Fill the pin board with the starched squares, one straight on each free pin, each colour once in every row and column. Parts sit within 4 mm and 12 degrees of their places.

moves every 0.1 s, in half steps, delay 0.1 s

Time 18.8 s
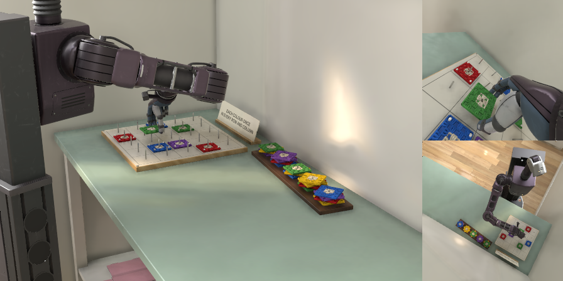C520 R455667735500600500457500590055t513506605i520573606m505573605r492535550l482534545e497612657

hold
R497502500
R497504500
R497506500
R497506500
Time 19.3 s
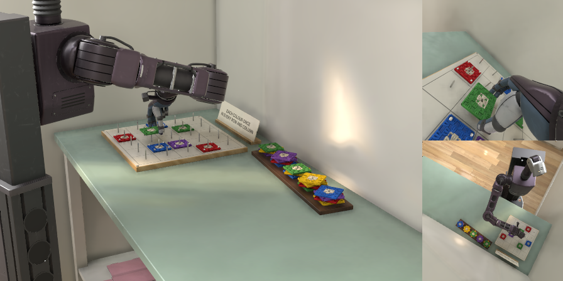C520 R455668735500600500457500590055t513506605i520573606m505573605r492535550l482534545e497613657

R497508500
R497510500
R498510501
R498508501
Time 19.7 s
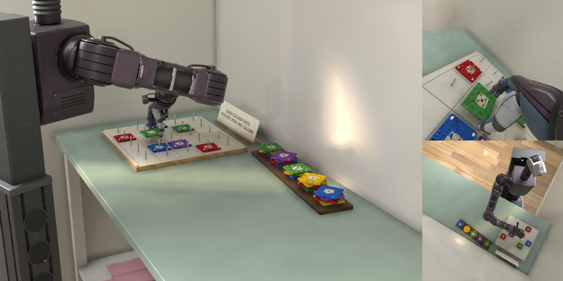C520 R455670735500600500457500590055t513506605i520573606m505573605r492535550l482534545e496614657

R497504500
hold
hold
hold
R500508500
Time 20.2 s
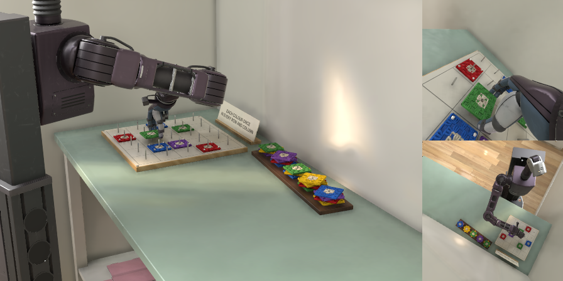C520 R455670735500600500457500590055t513506605i520573606m505573605r492535550l482534545e496614657

R500516500
R497516500
R497510500
hold
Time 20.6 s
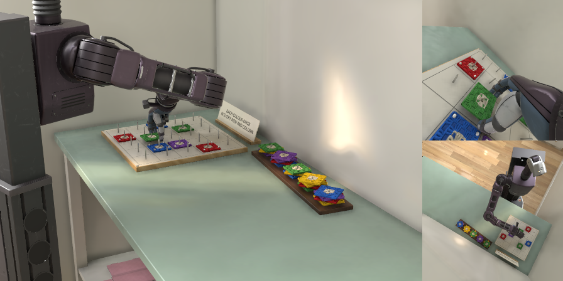C520 R455673735500600500457500590055t513506605i520573606m505573605r492535550l482534545e495616657

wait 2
Rt500503500i500499500m500498500
R497496500t501500500i500500501m500499500
R497494500t500498500i500502500m500502500
R498490501t500496500i500504500m500505500
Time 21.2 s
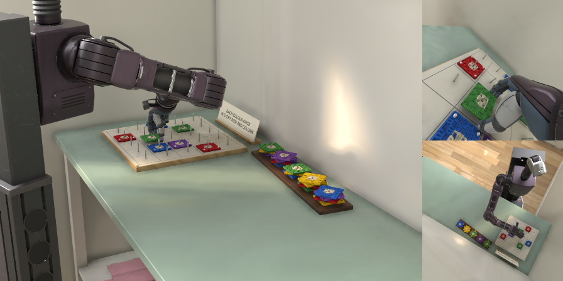C520 R455673735500600500457500590056t513505605i520574606m505574606r492535550l482534545e495616657

R498484501t499494500i500506500m500507500r500500501l500500501e506484501
R497478500t500495500i500504500m500505500r500500502l500499502
R499470498r500500503
R500466497t500499500l501499502
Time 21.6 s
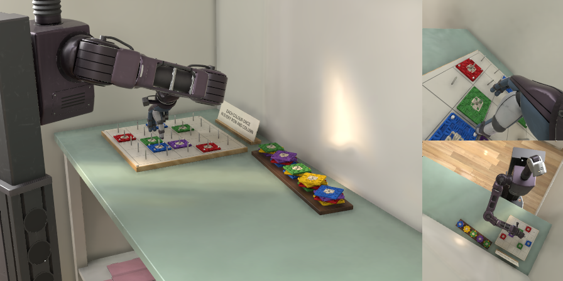C520 R455669735500600500457500590068t513499605i520579606m505580606r492535552l482533546e497612657

R514470485502502499500l501499502
R531478471502506499500r500500502l500500501
R550482453500512500500l500500501
R564484438500514500500l500500501
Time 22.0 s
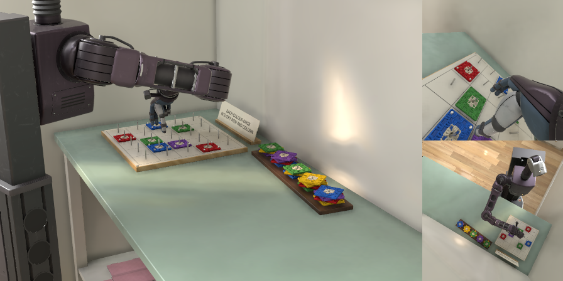C520 R460664731500600501460500592068t513499605i520579606m505580606r492534554l482532548e502610650

R574490428500516500500r500499501
R579496425498518501500l500500501e535484407
R582500422498518501500e528484404
R581500421499518498500e521482405
